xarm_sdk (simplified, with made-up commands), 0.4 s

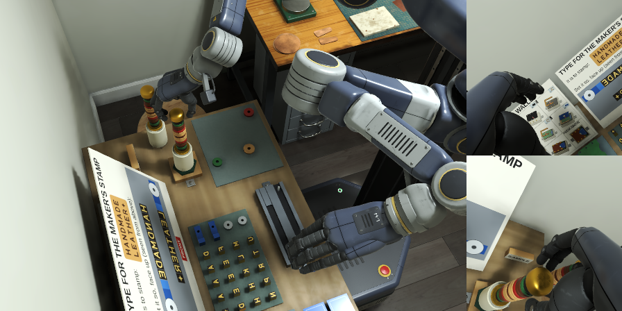R 548 -165 1081, -1 0 -100, 94 -34 -1, 44, tips 15 17 124, 24 76 125, 6 77 126, -10 40 66, -22 39 59. L 420 320 1261, 25 -4 -97, -95 16 -26, 96, tips 15 12 123, 21 -106 124, 4 -106 125, -13 -107 122, -28 -104 102. Base. Camera 669 549 2022, -19 -50 -85, -94 35 0
right.set_servo_cartesian([547.5, -165.1, 1081.1, -179.7, 0.4, 70.4])
right.set_gripper_position(393)
right.move_thumb(14.9, 17.1, 124.5)
right.move_index(23.9, 76.3, 125.3)
right.move_middle(6.0, 76.7, 125.6)
right.move_ring(-9.7, 39.9, 65.6)
right.move_little(-21.6, 39.3, 59.2)
left.set_servo_cartesian([420.3, 319.5, 1260.9, -165.1, -0.1, -99.8])
left.set_gripper_position(850)
left.move_thumb(15.0, 12.0, 123.1)
left.move_index(21.1, -105.7, 124.2)
left.move_middle(4.0, -106.2, 125.3)
left.move_ring(-12.5, -106.9, 121.5)
left.move_little(-28.1, -104.4, 102.2)
base.move(0.0, 0.0, 0.0)

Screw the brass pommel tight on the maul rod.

right.set_servo_cartesian([547.0, -165.0, 1081.4, -179.7, -0.1, 109.0])
right.set_gripper_position(392)
right.move_thumb(15.0, 17.1, 124.5)
right.move_index(23.9, 76.8, 125.3)
right.move_middle(6.0, 76.8, 125.5)
right.move_ring(-9.7, 39.9, 65.8)
right.move_little(-21.5, 39.3, 59.3)
left.set_servo_cartesian([420.4, 319.5, 1260.8, -165.2, 0.0, -99.8])
base.move(-0.1, 0.1, 0.0)
